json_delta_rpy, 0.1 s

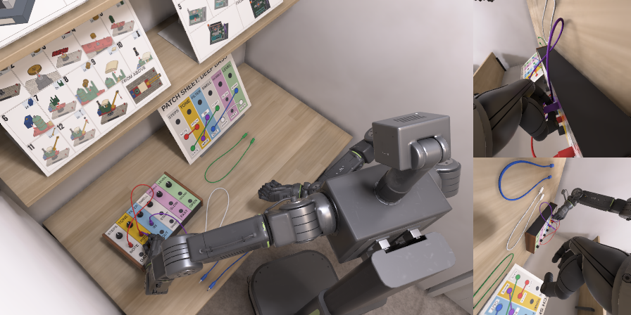R 336 163 960, 88 32 -36, -33 94 3, 12, tips 14 22 90, 14 57 92, 6 37 62, -9 33 56, -18 33 50. L 297 606 868, 74 48 -48, -57 82 -6, 0, tips 12 -31 89, 16 -42 93, 5 -39 51, -8 -36 48, -18 -35 43. Base. Camera -187 516 2187, 47 -21 -86, -32 -95 6

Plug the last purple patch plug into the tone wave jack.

{"right": {"position": {"x": 0.0, "y": 0.5, "z": -0.1}}, "left": {"position": {"x": -0.2, "y": -0.8, "z": 1.8}, "grip": 0.10, "thumb": {"thumb_x": -1.0, "thumb_y": 5.2, "thumb_z": 1.3}, "index": {"index_x": -1.1, "index_y": -6.4, "index_z": 1.1}, "middle": {"middle_x": 0.0, "middle_y": 0.2, "middle_z": -1.0}, "ring": {"ring_x": 0.0, "ring_y": -0.7, "ring_z": -1.2}, "little": {"little_x": -1.1, "little_y": 0.0, "little_z": -1.3}}}
